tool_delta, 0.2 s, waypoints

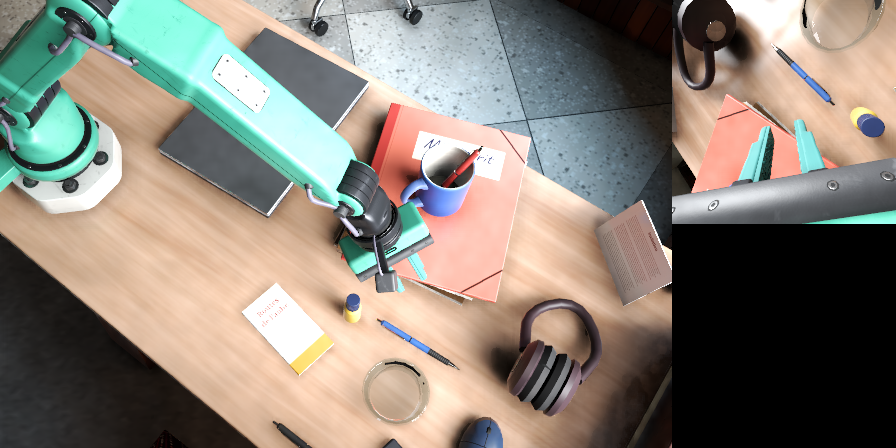R 109 924 355, 39 91 -16, -87 30 -40, 25. Camera 1724, 1 90 43, 100 -1 0

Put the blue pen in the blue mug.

R524534526494497453500
